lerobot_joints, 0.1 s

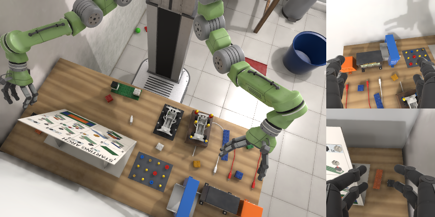R joints 26 0 72 34 45 -83 83, 676 -397 215, 67 4 -74, 6 -100 -1, 50, tips 18 -33 146, 18 33 147, -18 33 147, -18 -33 147. L joints 45 15 61 49 74 -116 86, 599 511 328, 69 -12 -72, -18 -98 0, 126, tips 18 74 147, 18 -74 147, -18 -74 147, -18 74 147. Torso joints 749. Base. Camera 784 248 1088, -33 -8 -94, -36 93 5
{"right_j1.pos": 26.4, "right_j2.pos": 0.3, "right_j3.pos": 72.1, "right_j4.pos": 34.1, "right_j5.pos": 44.8, "right_j6.pos": -82.6, "right_j7.pos": 83.5, "right_grip.pos": 39, "right_thumb_x.pos": 18.4, "right_thumb_y.pos": -32.7, "right_thumb_z.pos": 146.4, "right_index_x.pos": 18.4, "right_index_y.pos": 32.8, "right_index_z.pos": 146.7, "right_middle_x.pos": -18.4, "right_middle_y.pos": 33.3, "right_middle_z.pos": 146.7, "right_ring_x.pos": -18.4, "right_ring_y.pos": -33.1, "right_ring_z.pos": 146.7, "left_j1.pos": 45.1, "left_j2.pos": 15.0, "left_j3.pos": 60.6, "left_j4.pos": 49.1, "left_j5.pos": 73.9, "left_j6.pos": -116.2, "left_j7.pos": 86.1, "left_grip.pos": 100, "left_thumb_x.pos": 18.4, "left_thumb_y.pos": 74.0, "left_thumb_z.pos": 146.6, "left_index_x.pos": 18.4, "left_index_y.pos": -74.0, "left_index_z.pos": 146.6, "left_middle_x.pos": -18.4, "left_middle_y.pos": -74.0, "left_middle_z.pos": 146.6, "left_ring_x.pos": -18.4, "left_ring_y.pos": 74.0, "left_ring_z.pos": 146.6, "t1.pos": 749.4, "forward.pos": 0.0, "left.pos": 0.0, "turn_left.pos": 0.0}

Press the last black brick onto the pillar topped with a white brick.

{"right_j1.pos": 26.7, "right_j2.pos": 5.2, "right_j3.pos": 63.4, "right_j4.pos": 31.4, "right_j5.pos": 38.7, "right_j6.pos": -72.4, "right_j7.pos": 82.4, "right_grip.pos": 39, "right_thumb_x.pos": 18.4, "right_thumb_y.pos": -32.8, "right_thumb_z.pos": 146.4, "right_index_x.pos": 18.4, "right_index_y.pos": 32.8, "right_index_z.pos": 146.7, "right_middle_x.pos": -18.4, "right_middle_y.pos": 33.1, "right_middle_z.pos": 146.6, "right_ring_x.pos": -18.4, "right_ring_y.pos": -33.1, "right_ring_z.pos": 146.7, "left_j1.pos": 45.0, "left_j2.pos": 15.0, "left_j3.pos": 60.6, "left_j4.pos": 49.1, "left_j5.pos": 73.9, "left_j6.pos": -116.2, "left_j7.pos": 86.1, "left_grip.pos": 100, "left_thumb_x.pos": 18.4, "left_thumb_y.pos": 74.0, "left_thumb_z.pos": 146.6, "left_index_x.pos": 18.4, "left_index_y.pos": -74.1, "left_index_z.pos": 146.5, "left_middle_x.pos": -18.4, "left_middle_y.pos": -74.1, "left_middle_z.pos": 146.5, "left_ring_x.pos": -18.4, "left_ring_y.pos": 74.1, "left_ring_z.pos": 146.5, "t1.pos": 749.4, "forward.pos": 0.0, "left.pos": 0.0, "turn_left.pos": 0.0}
